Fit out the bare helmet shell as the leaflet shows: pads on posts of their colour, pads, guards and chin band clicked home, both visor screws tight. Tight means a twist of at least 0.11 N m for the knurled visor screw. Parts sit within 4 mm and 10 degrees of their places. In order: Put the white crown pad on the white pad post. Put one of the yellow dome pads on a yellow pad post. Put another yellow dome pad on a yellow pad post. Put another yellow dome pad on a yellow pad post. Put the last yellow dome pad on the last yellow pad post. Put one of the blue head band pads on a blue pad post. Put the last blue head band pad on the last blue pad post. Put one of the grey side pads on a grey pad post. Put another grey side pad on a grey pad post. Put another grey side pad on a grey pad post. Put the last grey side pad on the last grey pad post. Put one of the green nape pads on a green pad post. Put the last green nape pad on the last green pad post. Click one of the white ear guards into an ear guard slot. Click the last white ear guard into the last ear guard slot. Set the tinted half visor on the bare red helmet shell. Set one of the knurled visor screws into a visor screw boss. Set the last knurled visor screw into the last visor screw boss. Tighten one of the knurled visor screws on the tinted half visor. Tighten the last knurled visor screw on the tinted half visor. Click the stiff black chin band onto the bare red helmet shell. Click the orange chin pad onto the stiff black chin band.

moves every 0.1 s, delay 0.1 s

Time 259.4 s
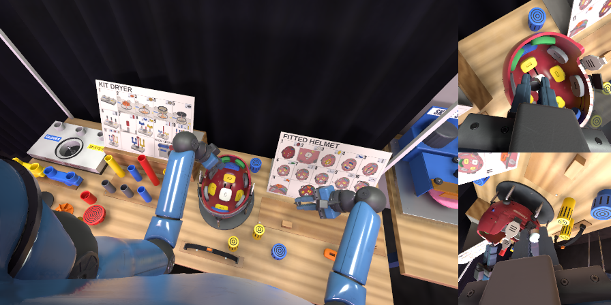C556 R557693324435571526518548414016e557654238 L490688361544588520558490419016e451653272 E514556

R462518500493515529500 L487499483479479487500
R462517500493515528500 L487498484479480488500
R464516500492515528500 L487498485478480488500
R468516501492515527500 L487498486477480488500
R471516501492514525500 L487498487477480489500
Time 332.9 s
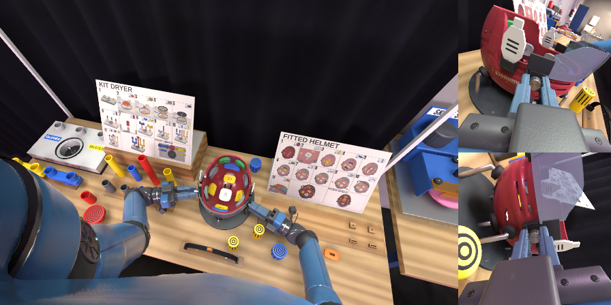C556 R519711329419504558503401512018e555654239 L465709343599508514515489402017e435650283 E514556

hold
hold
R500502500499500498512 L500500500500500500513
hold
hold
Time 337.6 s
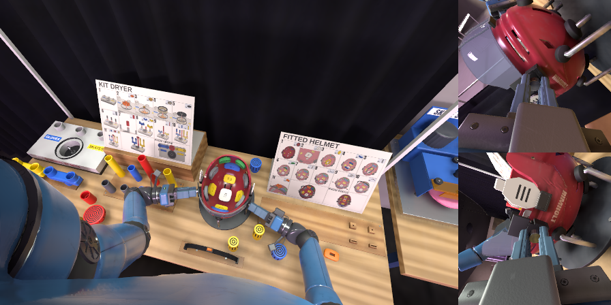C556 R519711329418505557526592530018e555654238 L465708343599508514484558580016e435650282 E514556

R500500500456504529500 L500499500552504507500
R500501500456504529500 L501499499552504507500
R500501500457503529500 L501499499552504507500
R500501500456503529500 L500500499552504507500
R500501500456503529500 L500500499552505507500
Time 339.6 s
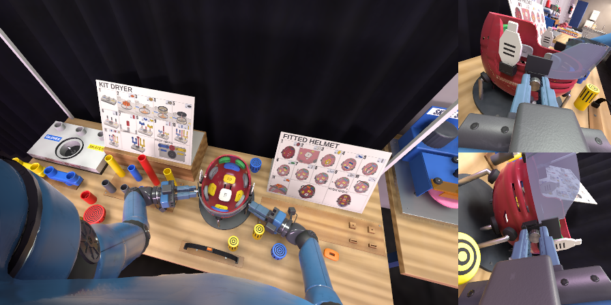C556 R519711330418504558505401515018e555654239 L465708343599507514515493401016e435649283 E514556

R499503500499500498513 L500501501499500501514
hold
hold
L500500501
L500499500500500500500
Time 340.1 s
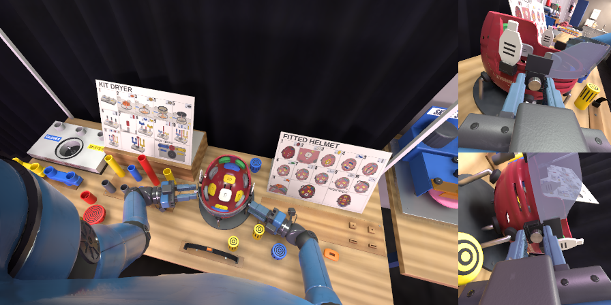C556 R519712329419505558505401515031e555654238 L465708343599508514515493401030e435650283 E514556

hold
R500499500503500498500 L500499499496500499500
R501498500518499487500 L500499499478498497500
R501498500535497475500 L500499499458497494500
R500498500542497470500 L500499499449496493500
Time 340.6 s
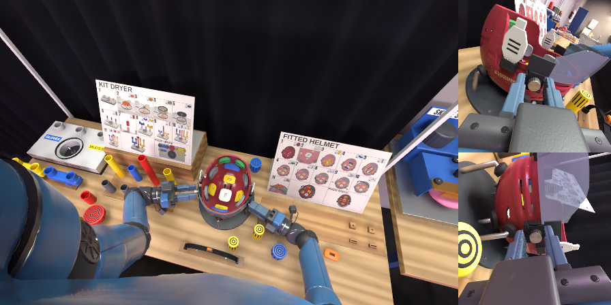C556 R519711329419506558490401496031e555654237 L466708343599508514516470406030e435650282 E514556

R500499500543497470500 L500499501448496493500
R500500500543497470500 L500500500448496492500
R500500500543497470500 L500500500447496492500
R499499500543497469500 L500500500447496493500
R500500500544497469500 L500499500448496493500
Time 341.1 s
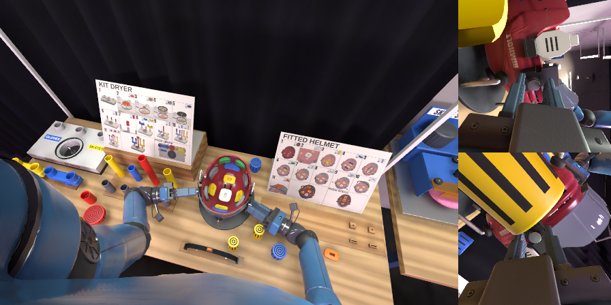C556 R519711329419506558446455429031e555654237 L466708343599508514511403478030e435650282 E514556

R500500499544496470500 L500499499448496492500
R500500499543497470500 L500500500448496492500
R500500500543497469500 L500500500448496493500
R500500500540497471500 L500500500451497493500
R500499500525498483500 L500500500470498495500
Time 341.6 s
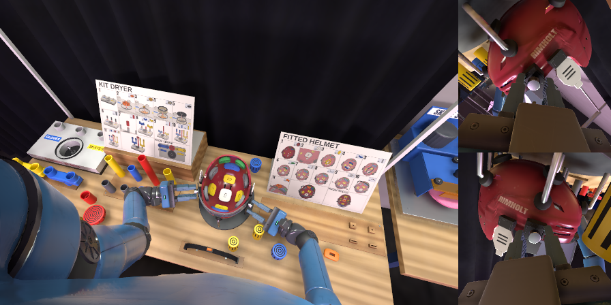C556 R519711329419506558453552429031e555654237 L466708342599508514496428569030e436650282 E514556

R500499500509499494500 L500500500490499499500
hold
R500500500 L500499500500500500500
L500499500
R500500500499500501470 L500500500500500500470
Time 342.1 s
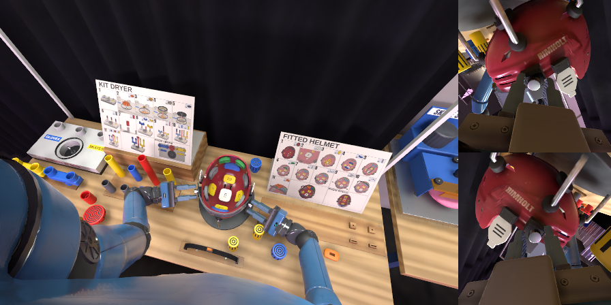C556 R519711329419506558460566437031e555654237 L465708343599507514493442581030e435650282 E514556

hold
R500500500500500500500
hold
hold
hold
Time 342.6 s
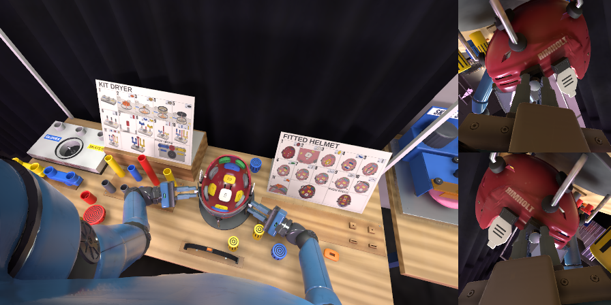C556 R519711329419505558459566437018e555654237 L466708343599508514493442581017e435650282 E514556

R500500500497500502500 L500499500504500500500
R500500500482501513500 L500500499523502503500
R500500500465503524500 L500500499542503506500
R500501500458503529500 L500500500550504507500
R500501500457503530500 L500500500552504507500
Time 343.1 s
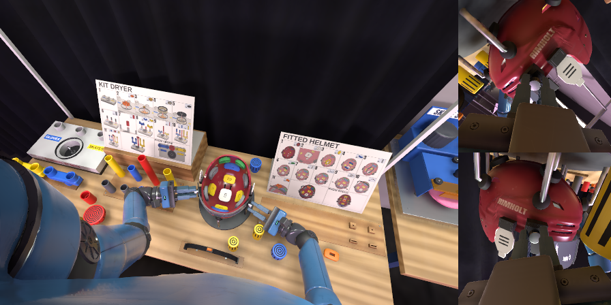C556 R519711329419506558445528421018e555654237 L466708343599508514500413549016e435650282 E514556

R500502500456503530500 L500500500553504507500
R500502500459503528500 L500500500549504507500
R500502500474503517500 L500500500530503504500
R500502500491502505500 L500500500510501501500
hold
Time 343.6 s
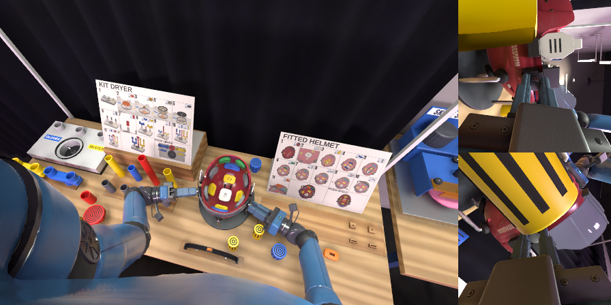C556 R519711329418505558447452430017e555654238 L466708343599508514511404475016e435650282 E514556

hold
hold
R500501500481502512500 L500500500522502503500
R500501500463503525500 L500500500545504506500
R500501500457504529500 L500500500551504507500
R500501500456504529500 L500500500552504507500
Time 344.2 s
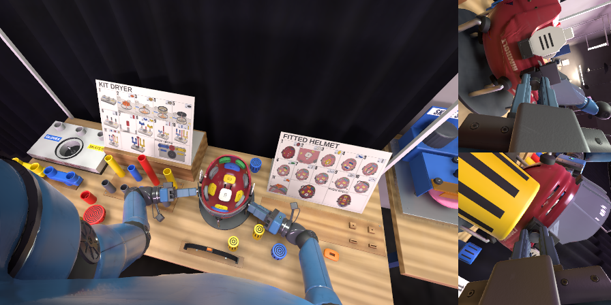C556 R519711329418505557459426447018e555654238 L466708343599508514514419443016e435650282 E514556

R500502500456504529500 L500500500552504507500
R500502500459503527500 L500500500549504507500
R500502500474502516500 L500500500530503504500
R500502500490501505500 L500500500510501501500
hold
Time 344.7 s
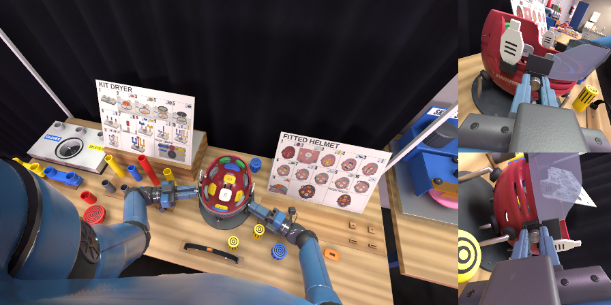C556 R519711329418504558504401513018e555654238 L466708343599508514515491401016e435650283 E514556

hold
R500502500499500498512 L500500500500500500514
hold
hold
hold
hold
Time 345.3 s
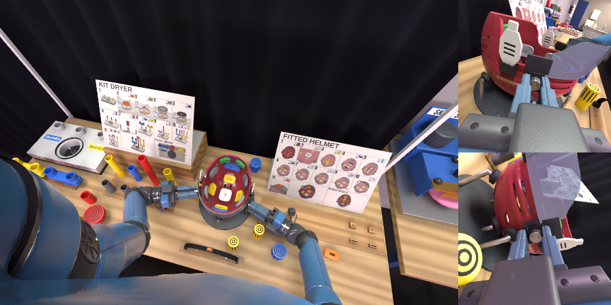C556 R519712329419505558505401516030e555654238 L466708343599507514515493401022e435650283 E514556

hold
R500500500503500497500 L500500499496500500500
R500499500518499487500 L500499499478499497500
R500498500535497476500 L500498500459497494500
R500498500542497471500 L500499500450496493500
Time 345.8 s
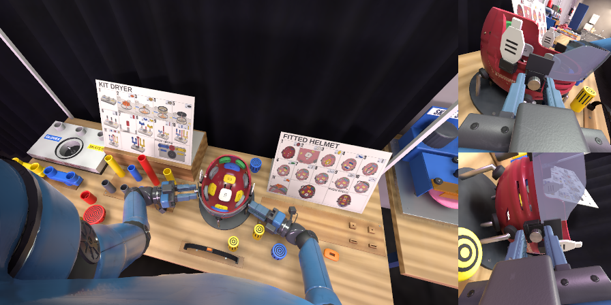C556 R519712329419506558495400504030e555654237 L466708343599508514515478404030e435650283 E514556

R500499500543497470500 L500500500448496493500
R499500499543497470500 L500499500448496493500
R499500500543497470500 L500499500448496492500
R500500500543497470500 L501499500448496492500
R500500500543497470500 L500499500448496493500
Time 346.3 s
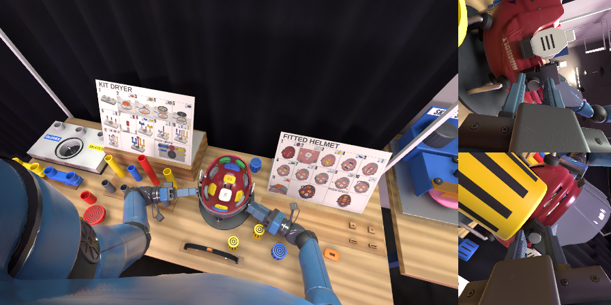C556 R518711329419506558449445434030e555654237 L466708343599507514512407467030e435650282 E514556

R500500500542497470500 L500500500448496493500
R500499500543497469500 L500500500448496492500
R500500500543497469500 L500500500448496492500
R500500500543497470500 L500500500449496493500
R500499500543497470500 L500500500449496493500
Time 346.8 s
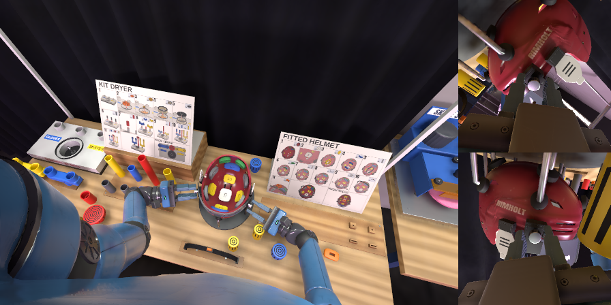C556 R518711329419506558449542425030e555654237 L466708343599507514497421561030e435650282 E514556

R500500500542497470500 L500500500448496493500
R500500499543497470500 L500499500448496492500
R500500500543496470500 L500499500449496492500
R500500500543497470500 L500500500448496493500
R500499500543497470500 L500500499448496493500
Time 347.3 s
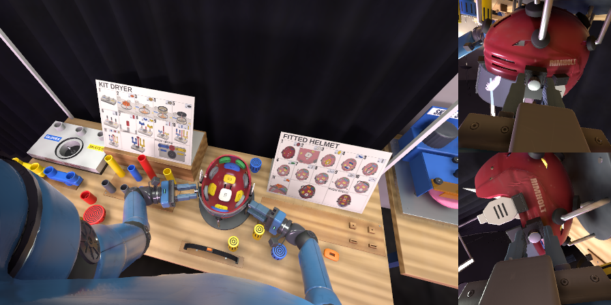C556 R518711329419505558496599486030e555654238 L466708343599507514485508599030e435650282 E514556

R500500500543497469500 L500500499448496492500
R500500500540497472500 L500500500452497493500
R500500500524498483500 L500499500470498496500
R500500500508500494500
L500500500
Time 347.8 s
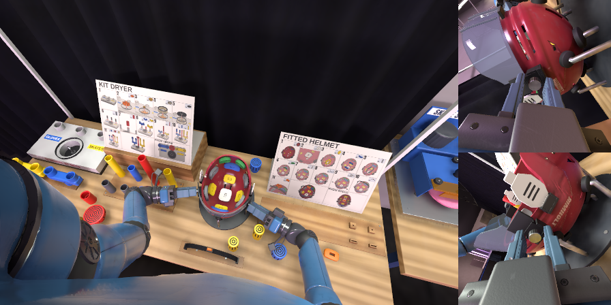C556 R518711329418505557541575552030e555654238 L466708343599507514486581557030e435650282 E514556

L500500500500500500500
R500499500500500500471 L500500500500500500470
hold
hold
hold
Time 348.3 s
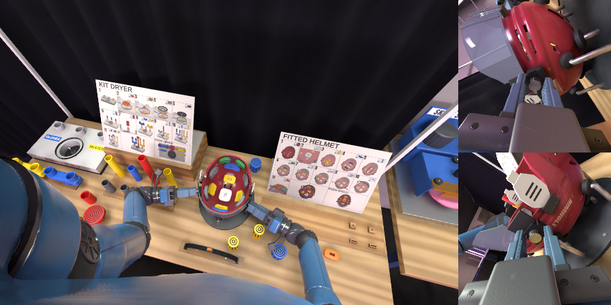C556 R518711329419505558542574553027e555654237 L466708343599507514486582556020e435650282 E514556

hold
hold
R500500499497500502500 L500499500504500501500
R500500499482501512500 L500499500521502503500
R500500499467502523500 L500499499539503505500
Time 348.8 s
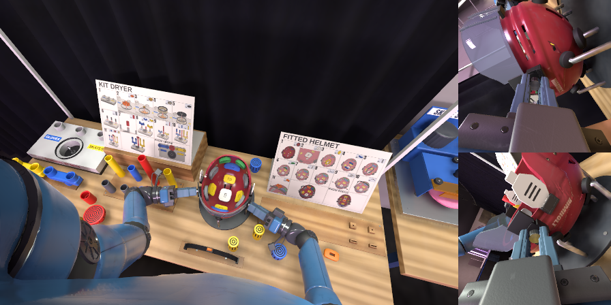C556 R518711329418505558539578549018e555654237 L466708343599508514485578561017e435650282 E514556

R500500500460503527500 L500499499548503507500
R500500500458504528500 L500500499550503507500
R500501500458504527500 L500500499549504507500
R500501499458503527500 L500500499549504507500
R500501499458502528500 L500500499550504507500
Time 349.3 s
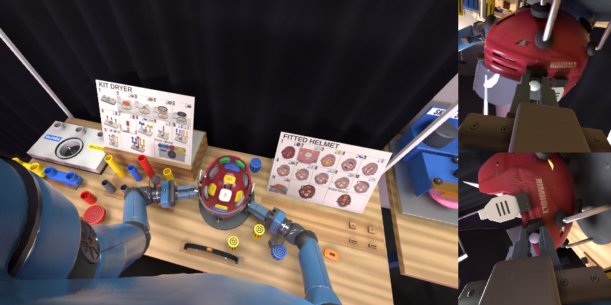C556 R518711329419504558489597477018e555654238 L466708343599508514486498599017e435650282 E514556

R500501499458502528500 L500500499550504507500
R500501500459503527500 L500500499549504507500
R500501500462503525500 L500500499546504506500
R500501499476501516500 L500500500529502504500
R500501500491500506500
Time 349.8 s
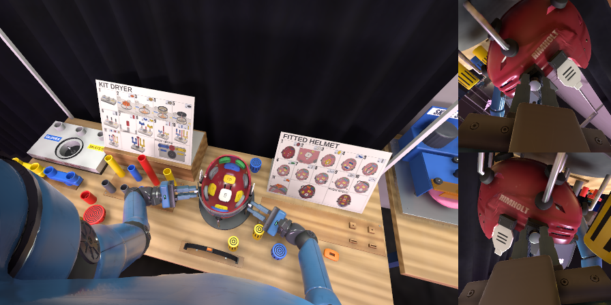C556 R518711329419505558449542425018e555654237 L466708343599507514497420560017e435650282 E514556

R500501500
L500500500
R500501499497500501500 L500500500504501501500
R500501500482501512500 L500500500522502503500
R500501500465502524500 L500500500542503506500
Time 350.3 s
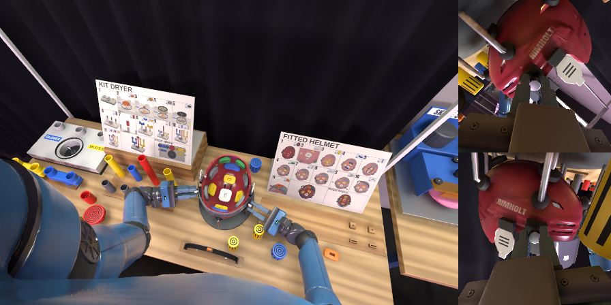C556 R518711329419505558446531422018e555654237 L466708343599507514499414552017e435650282 E514556

R500501500458503529500 L500500500551504507500
R500501500457503530500 L500501500552504507500
R500502500456503530500 L500501500552504508500
R500502501459503528500 L500501500549503507500
R500502501474503516500 L500501500530502504500
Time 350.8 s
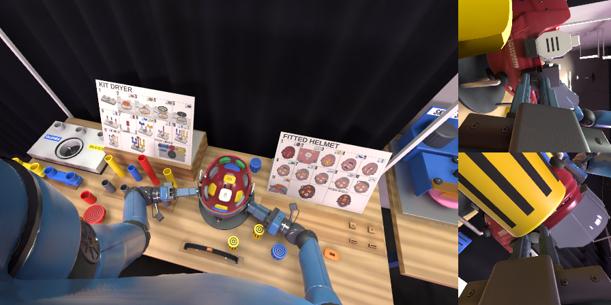C556 R518711329418505557452439437018e555654238 L466708343599507514512409459017e435649283 E514556

R500502501490502505500 L500501500510501502500
R500502501498501500500
hold
R500502501500501498513 L500501500499500501513
hold
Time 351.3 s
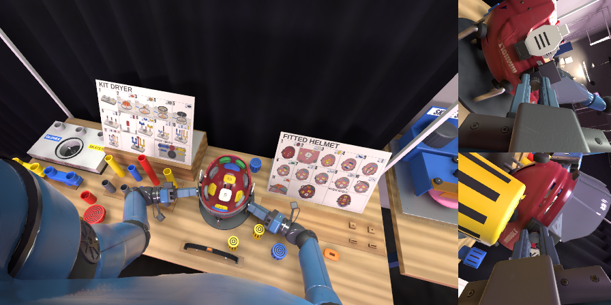C556 R518711329418505557459426447018e555654238 L466708343599507514514418444017e435649283 E514556

hold
hold
hold
L500500500500500500500
hold
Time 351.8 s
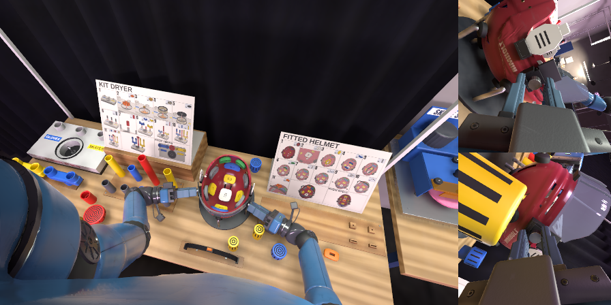C556 R518712329419505558458426447030e555654238 L466708343599508514514418444030e435650283 E514556

hold
R500499500503500498500 L500499500496500499500
R500498499517498488500 L500499500479499497500
R500498499533497477500 L500498500460497495500
R500499500540497472500 L500499500451496493500
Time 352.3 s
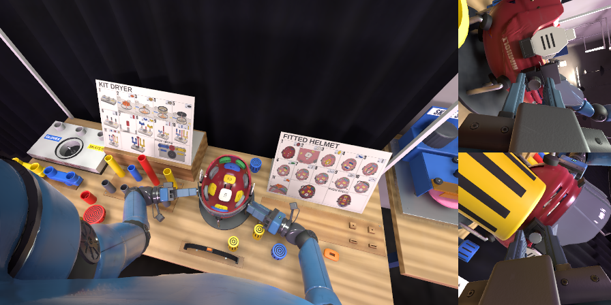C556 R518711329418506558450443435031e555654237 L466708343599507514512407464030e435649283 E514556

R500499500541497471500 L500500500450496493500
R500499500542497471500 L499499501450496493500
R500500500542497471500 L500500500450496493500
R500500500541497471500 L500500500450496493500
R500500500538498473500 L500500500454497493500
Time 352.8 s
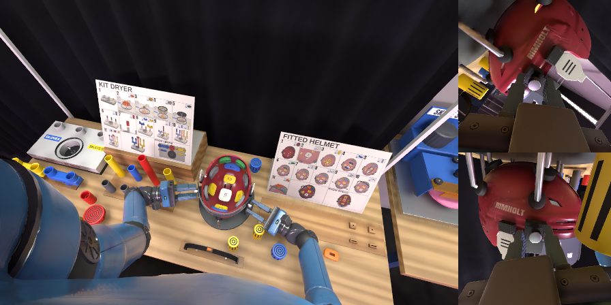C556 R518711329419506558448536423031e555654237 L466708343599508514498417556030e435650282 E514556

R500500500524499483500 L500500499472498496500
L500499499490499499500
hold
L500500500
hold
hold
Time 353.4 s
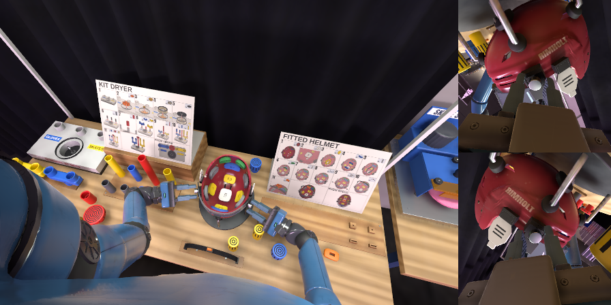C556 R518711329419506558459566437031e555654237 L466708343599508514493442581030e435650282 E514556

hold
hold
R500499499500500500470 L500499500500500500470
hold
R500500500
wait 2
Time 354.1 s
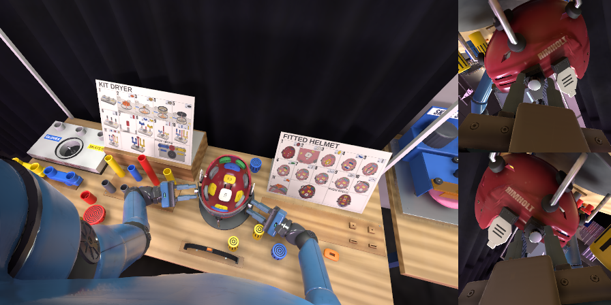C556 R518711329419506558459566437025e555654237 L466708343599508514493442581026e435650282 E514556

hold
R500500500490500507500 L500500500512501501500
R500501500473501519500 L500500500534503504500
R500501500461503528500 L500500500548504507500
R500502500457503530500 L500500500551504507500
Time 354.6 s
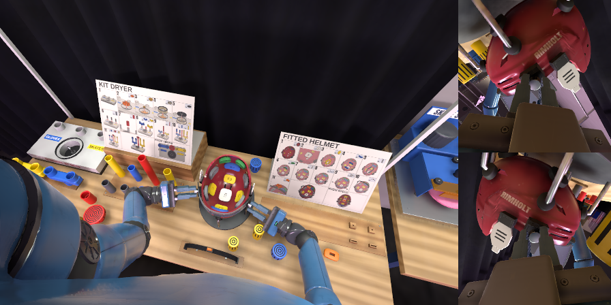C556 R518711329419505558451546426018e555654237 L466708343599507514496424565017e435650283 E514556

R500502500456503530500 L500501500552504507500
R500502500456503530500 L500501500553504507500
R500502500466503523500 L500500500540503506500
R500502501484502510500 L500500500519501503500
hold
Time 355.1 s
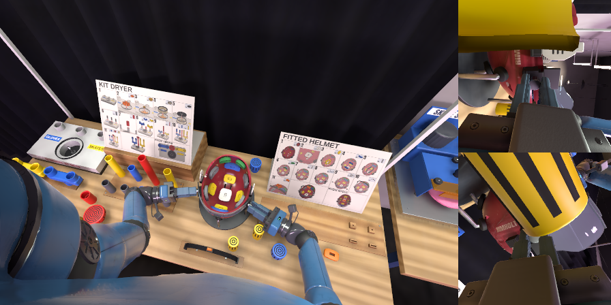C556 R518711329418505558447455428017e555654238 L466708343599507514510403478017e435649283 E514556

hold
R500501500481502512500 L500500500522502503500
R500500500462503525500 L500501500544503506500
R500500500457503529500 L500501500551504507500
R500501500456504530500 L500501500553504508500
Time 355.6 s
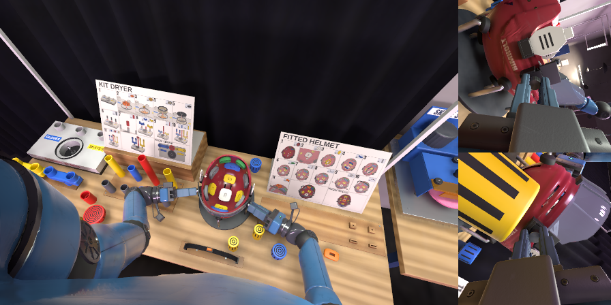C556 R518711329418505557458426448018e555654238 L466708343599507514514418444017e435649283 E514556

R500501501455504530500 L500501500553504508500
R500502501459503527500 L500501500549503507500
R500502501474502516500 L500500499530502505500
L500500500510501502500
hold
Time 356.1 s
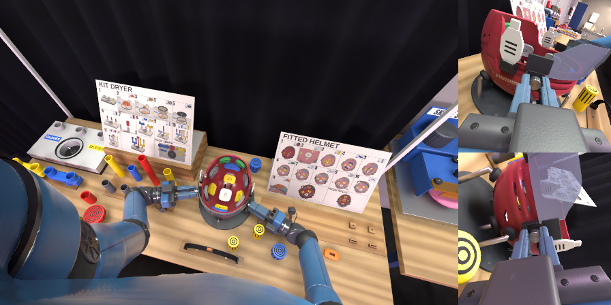C556 R519711329418504558505401514018e555654239 L466708343599507514515491401017e435649283 E514556

L500500500
R499502500499500498512 L500500500500500500513
hold
hold
hold
hold
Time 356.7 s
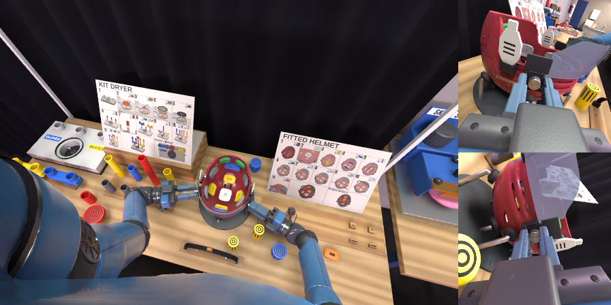C556 R518712329419505558505401515025e555654238 L466708343599507514514493401030e435649283 E514556

hold
R500499500503500497500 L500500500496500500500
R500498499518499487500 L500499500478498497500
R500498499534497476500 L501498499459497494500
R500498500542497471500 L501499499450496493500
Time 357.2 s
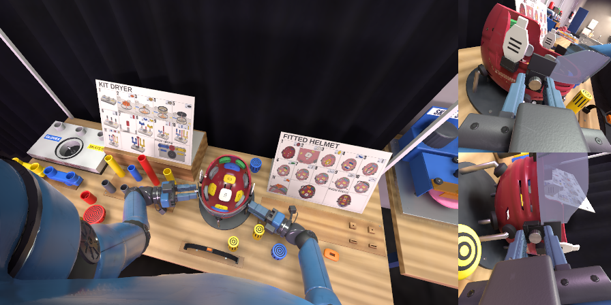C556 R518711329419506558490401497030e555654237 L466708343599508514516469406030e435649283 E514556

R500499500543497470500 L500499500448496493500
R500500500543497469500 L500499500448496492500
R500500500543497470500 L500499500448496492500
R499500500543497470500 L500499500448496493500
R500500500543497470500 L500500500449497493500
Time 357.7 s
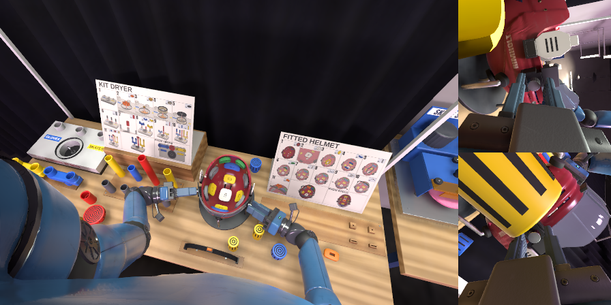C556 R518711329419506558446454429030e555654237 L466708343599507514511404476030e435650282 E514556

R500500500543497470500 L500500500448496492500
R500500500542497470500 L500499500448496493500
R500499500543497469500 L500500499448496493500
R500499499543497469500 L500500500448496492500
R500500499543497470500 L500500500448496492500
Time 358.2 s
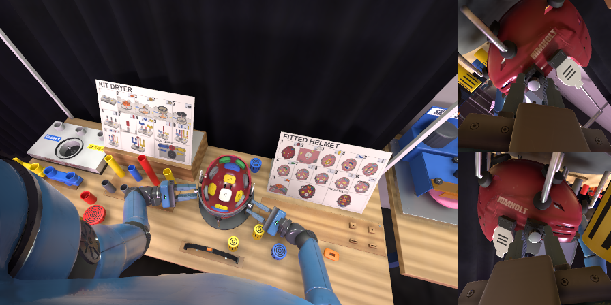C556 R518711329419506558452550428030e555654237 L466708343599507514496427568030e435650282 E514556

R500500500543496470500 L500499500448496493500
R500500501543496470500 L501500500448496493500
R500500500543497470500 L500500500448496493500
R500500500542497470500 L500500500449496493500
R500500500543497470500 L500500499449496492500
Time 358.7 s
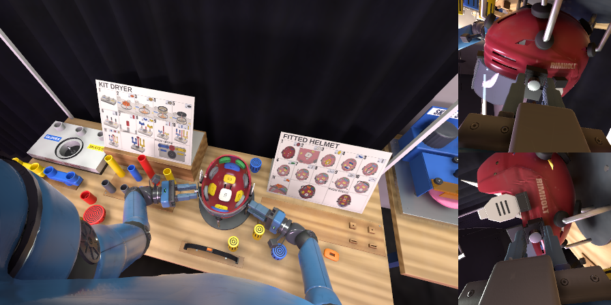C556 R518711329419505558502600494030e555654237 L466708343599508514485519597030e435650282 E514556

R500500500543497470500 L500499499448496492500
R500500500540497472500 L500499500451497493500
R500499499525498482500 L500500500470498496500
L500500500490499499500
R500500500 L500500500
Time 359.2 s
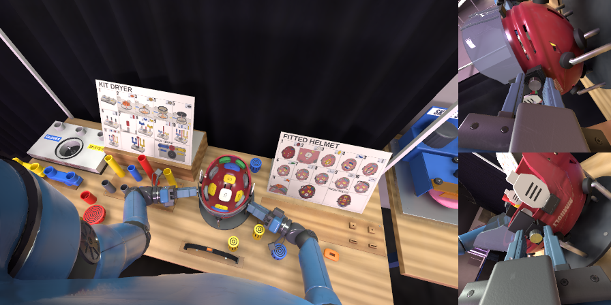C556 R518711329418506557542574553030e555654237 L466708343599507514486582556030e435650282 E514556

hold
R500500500500500500471 L500500500500500500470
hold
hold
hold
hold
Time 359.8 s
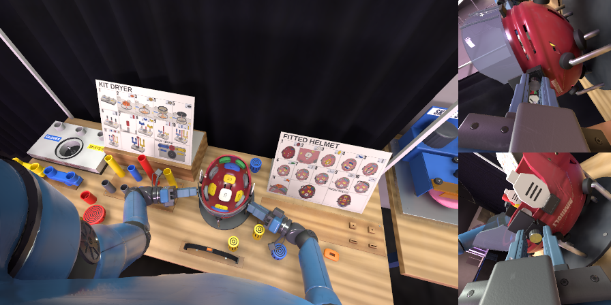C556 R518711329418506557542574553020e555654237 L466708343599507514486582555018e435650282 E514556

hold
R500499499497501502500 L500499500504500501500
R500500499483502512500 L500499500521502503500
R500500499467502523500 L500499499540503505500
R500500500460503528500 L500499499548503507500
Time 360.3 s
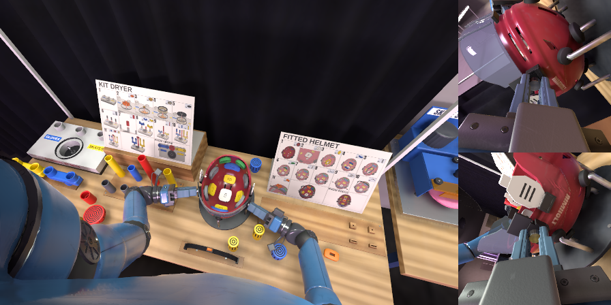C556 R518711329418505557532587538018e555654237 L466708343599507514485567573017e435650282 E514556

R500501500459504528500 L500499499549503507500
R500501499458503527500 L500500499550504507500
R500501499458503527500 L500500499550504507500
R500502499458503527500 L500500499549504507500
R500502500458502528500 L500500499549504507500
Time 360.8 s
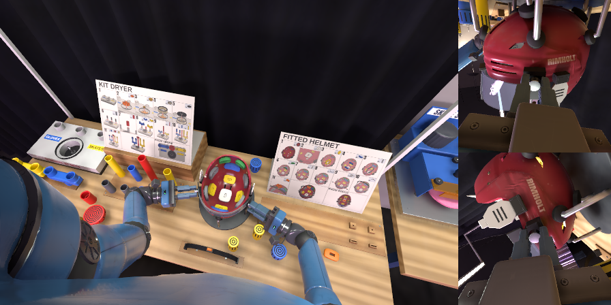C556 R518711329419504558478590463018e555654237 L466708343599507514488478597017e436650282 E514556

R500502500459502528500 L500500499549504507500
R500502500461502525500 L500500500546504507500
R500502500475501515500 L500500500528503504500
L500500500509501501500
R500502499499500500500
